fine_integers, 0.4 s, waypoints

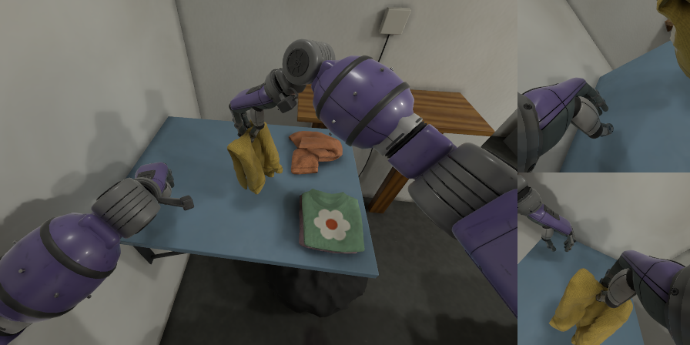R 576 102 198, 2 8 -100, 30 95 9, 1, tips 15 34 124, 21 51 126, 3 49 126, -12 47 122. L 460 278 93, 24 10 -96, -89 -38 -26, 27, tips 15 -26 124, 21 -68 125, 4 -68 125, -13 -68 122. Base. Head 8 48. Camera 152 11 544, 66 9 -74, 14 -99 0
57569,10176,19750,4751,30932,1333,96,1454,3375,12410,2117,5067,12576,336,4877,12633,-1220,4685,12171,46046,27817,9254,-24288,16072,-2195,2666,1526,-2625,12439,2126,-6803,12534,410,-6779,12520,-1257,-6791,12168,0,0,0,1388,8361

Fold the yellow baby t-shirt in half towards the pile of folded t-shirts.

56884,10076,19750,5556,30774,1328,0,2102,7664,10018,1802,2251,11068,565,3379,11722,-1217,4663,12162,46514,28085,9254,-24288,16071,-2195,2665,1525,-2627,12443,2097,-6838,12530,395,-6819,12532,-1255,-6797,12165,1,2,-1,1389,8361
